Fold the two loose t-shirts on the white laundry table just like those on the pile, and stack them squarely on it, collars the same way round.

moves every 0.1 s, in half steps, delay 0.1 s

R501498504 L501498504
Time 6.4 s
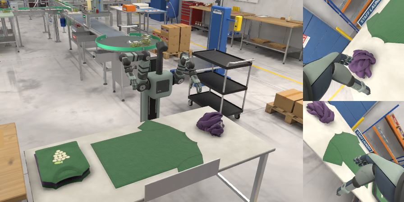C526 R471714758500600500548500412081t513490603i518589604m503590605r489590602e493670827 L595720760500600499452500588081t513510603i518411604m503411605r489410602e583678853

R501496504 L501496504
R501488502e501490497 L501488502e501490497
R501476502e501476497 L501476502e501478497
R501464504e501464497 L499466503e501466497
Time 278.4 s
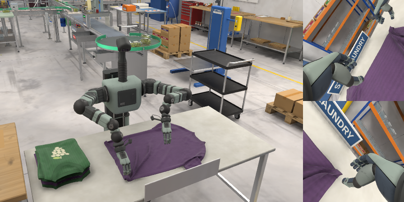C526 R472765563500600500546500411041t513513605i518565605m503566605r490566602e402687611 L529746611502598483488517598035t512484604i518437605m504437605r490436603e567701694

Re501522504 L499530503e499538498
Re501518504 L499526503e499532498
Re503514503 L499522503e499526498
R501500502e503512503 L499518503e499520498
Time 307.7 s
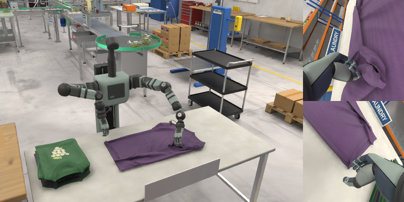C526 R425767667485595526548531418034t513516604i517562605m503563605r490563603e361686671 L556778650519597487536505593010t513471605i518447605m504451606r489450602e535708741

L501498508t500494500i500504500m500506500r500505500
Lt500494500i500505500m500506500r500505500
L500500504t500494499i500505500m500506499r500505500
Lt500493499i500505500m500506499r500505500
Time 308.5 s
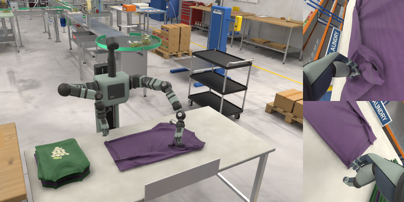C526 R425767667485595526548531418034t513516604i517562605m503563605r490563603e361686671 L557778651519597487536506593000t513466606i519454606m503460606r489461602e535708742

Lt502475491i498511495m501506496
Lt504464484i498517492m501508495
Lt505462480i498520490m501509495
hold
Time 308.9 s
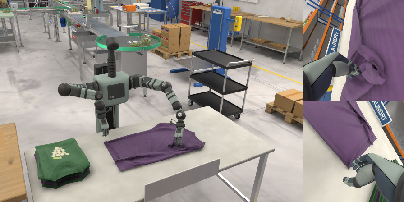C526 R425767667485595526548531418034t513516604i517562605m503563605r490563603e361686671 L557778651519597487536506593000t513464605i517456606m504464604r489462602e535708742

hold
Lt505467482
L499496503m501505497
L500488506498500501500
L502478510496500501500
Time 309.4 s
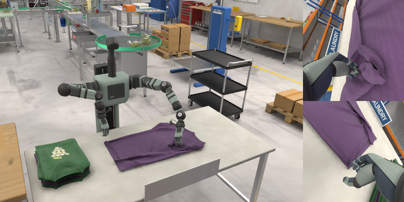C526 R425767667485595526548531418034t513516604i517562605m503563605r490563603e361686671 L557778651519597487536506593000t513461605i518454607m504466603r489462602e535708742

L504468518493500503500e519494527
L508462527491500504500
L514464537489500506500
L515470539490500508500
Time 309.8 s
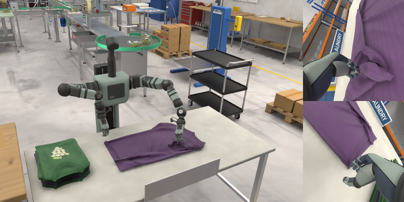C526 R425767667485595526548531418034t513516604i517562605m503563605r490563603e361686671 L558772654518597482536510593000t513461605i518454607m504467603r489462602e539705748

L515482535492500507500
L510490526495500504500
L506494515
L500496506
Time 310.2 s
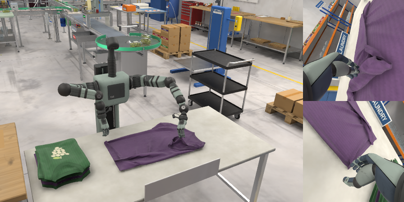C526 R426767667485595526548531418034t513516604i517562605m503563605r490563603e361686671 L561768660513596477536517592000t513461605i518454607m504467603r489462602e544704758

hold
hold
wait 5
L502500510498500501500
L507500523495500504500
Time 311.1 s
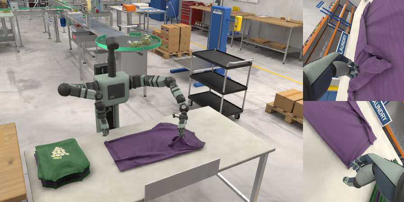C526 R426767667485595526548531418034t513516604i517562605m503563605r490563603e361686671 L561768661513596477536517592000t513461605i518454607m504467603r489462602e544703758

L513500536494502507500
L516502543492502507500
L516506548493500509500
L515510550491500510500
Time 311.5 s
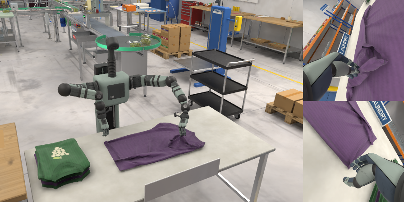C526 R426767667485595526548531418034t513516604i517562605m503563605r490563603e361686671 L564768667510596473536522591000t513461605i518454607m504467603r489462602e547705765

L513514546488502509500
L512520543488502509500
L506520534492502507500
L505516526493500505500
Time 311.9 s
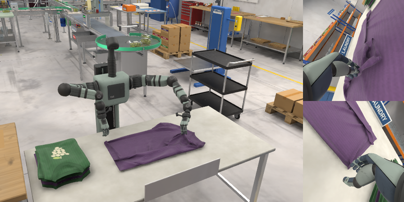C526 R426767667485595526548531418034t513516604i517562605m503563605r490563603e361686671 L567771676503594466535531589000t513460605i518454607m504467603r489462602e550709775

L501506515497500503500
hold
L498498501
Lt505468482
